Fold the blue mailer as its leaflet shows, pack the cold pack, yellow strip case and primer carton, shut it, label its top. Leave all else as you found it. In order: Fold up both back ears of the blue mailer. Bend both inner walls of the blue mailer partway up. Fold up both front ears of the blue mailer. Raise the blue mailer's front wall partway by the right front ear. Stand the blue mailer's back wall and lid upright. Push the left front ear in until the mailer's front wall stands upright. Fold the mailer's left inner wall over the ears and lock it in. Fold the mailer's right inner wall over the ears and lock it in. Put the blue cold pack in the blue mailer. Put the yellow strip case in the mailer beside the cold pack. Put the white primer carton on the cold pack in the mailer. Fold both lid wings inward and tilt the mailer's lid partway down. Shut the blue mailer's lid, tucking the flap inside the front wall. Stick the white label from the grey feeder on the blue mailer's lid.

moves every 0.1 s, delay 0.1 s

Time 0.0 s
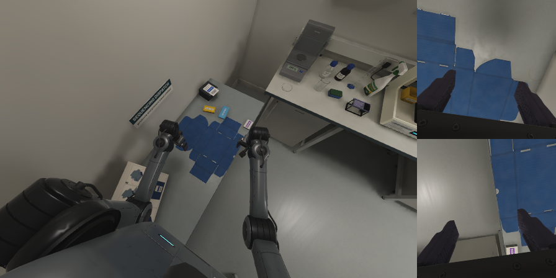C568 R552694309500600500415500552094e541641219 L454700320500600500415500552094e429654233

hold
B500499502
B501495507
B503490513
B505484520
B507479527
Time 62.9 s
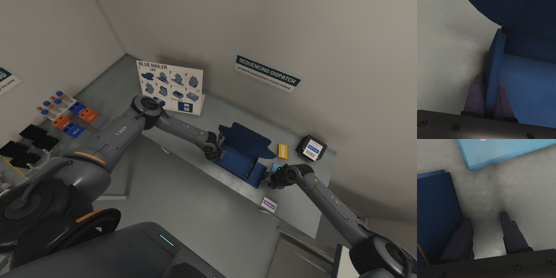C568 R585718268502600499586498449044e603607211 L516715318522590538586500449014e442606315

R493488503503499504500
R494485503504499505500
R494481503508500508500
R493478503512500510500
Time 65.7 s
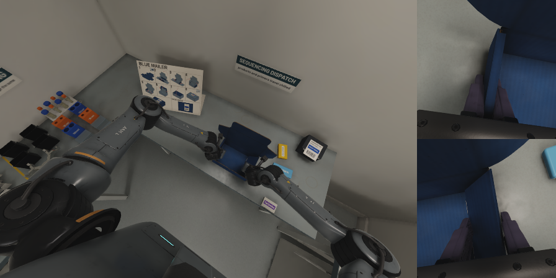C568 R560709290523589539586500449046e596614214 L516715318522590538586500449014e442606314

R506506501502500500496
R506506498
R505506496500500500496
R506505495
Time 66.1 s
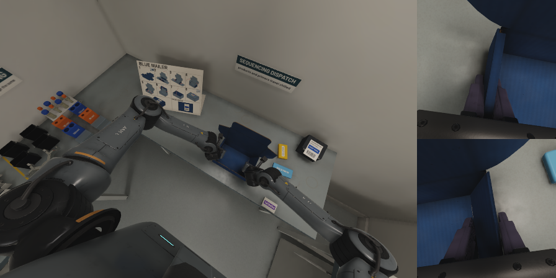C568 R562712291523588541586501449035e597614213 L516715318523590538586500449014e442606314

R506504495499500499496
R506504495
R506502496500500499496
hold
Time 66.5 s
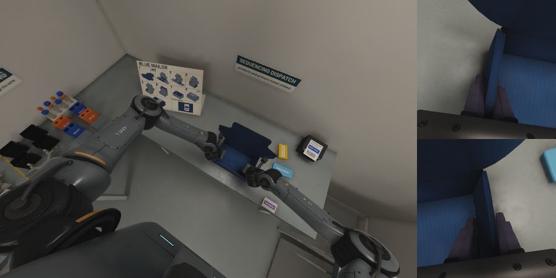C568 R563713290523588541586502449029e598614212 L517715318523590538586500449013e443606314

R504501497499500499496
hold
R503501498499501499496
hold
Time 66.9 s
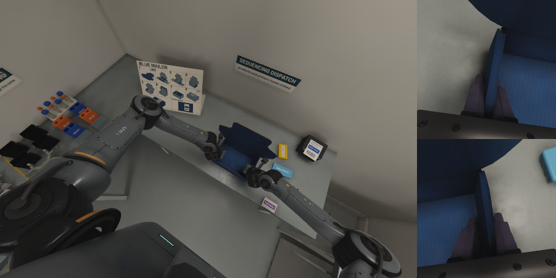C568 R563713290523588541586501449025e598614212 L517715318523590538586500448013e442606314

R503501498499500499496
hold
R502501499500500499496
hold
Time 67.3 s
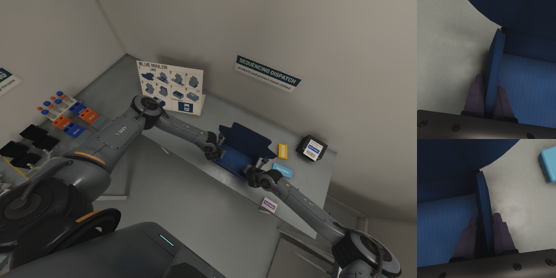C568 R564713290523588541586501449022e598614212 L517715318523590538586500449013e442606314

R501501499499500499496
hold
R500500499500500499496
hold
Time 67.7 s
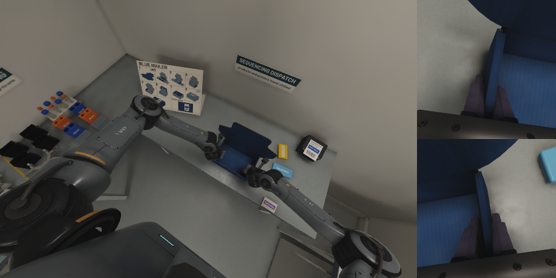C568 R564713290523588541586501449019e598614212 L517715318523590538586500449013e442606314

R500501499499500499496
R500501499499500499505
hold
R499501499500500500505
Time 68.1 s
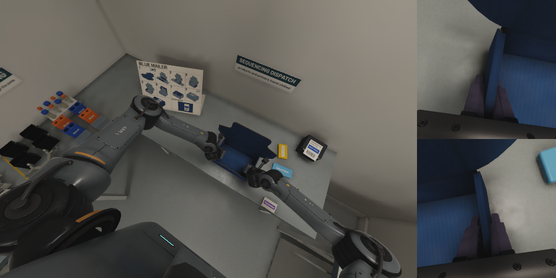C568 R564713290523588541586501449017e598614212 L517715318523590538586500449013e442606314

hold
R499500499499500499505
hold
hold
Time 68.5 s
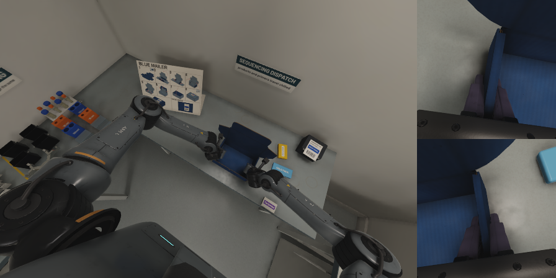C568 R564713290524588541586501449015e598614212 L517715318523590538586500449013e442606314

hold
R498505500
R498510500500499500505
R497513499
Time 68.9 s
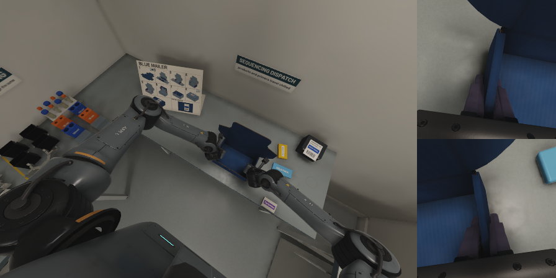C568 R564713290524588541586500449015e598614212 L516715318523590538586500449013e442606314

R497516498
R496518498
R496519498
R496518498502499500505
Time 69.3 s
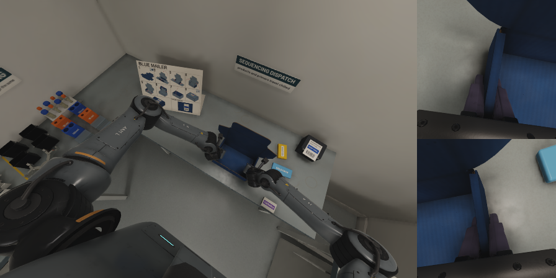C568 R565715289524589538585500448014e596615213 L516715318522590538586500449013e442606314

hold
hold
hold
R498506498501499499500 L499500499501500499500
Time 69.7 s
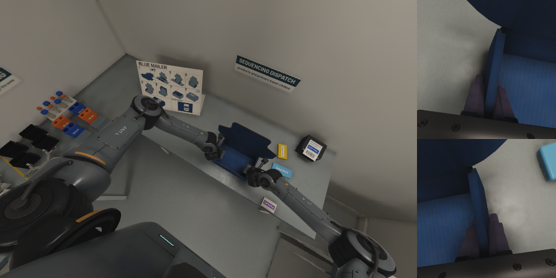C568 R564715289523589538585500448014e596615212 L516715318523590538586500449014e442606314

R499498498501500500500 L500496499500500500500
R499496498501500500500 L500495500
hold
hold
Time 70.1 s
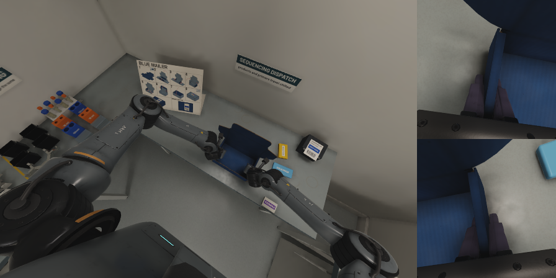C568 R564714289523589539585501447013e597615212 L516714318523589538586500448014e442605315

hold
B501499501
R500500500 B508494506
B520487516
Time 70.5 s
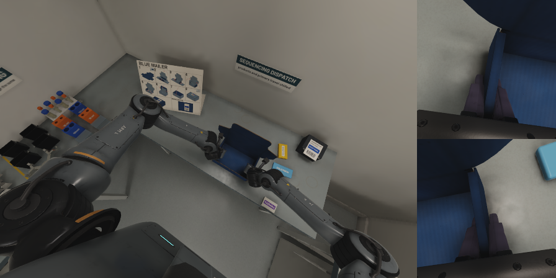C568 R564714289523589539585501448013e598615213 L516714318523589538586500448013e443605315

B531480524
B534478527
B528481523
B516489513
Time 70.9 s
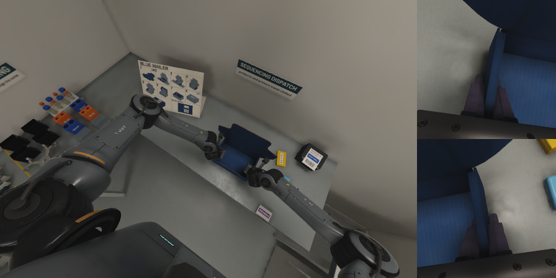C568 R565714289523589539585500448013e597615212 L517713319523589538586500449013e442605315

hold
hold
hold
hold
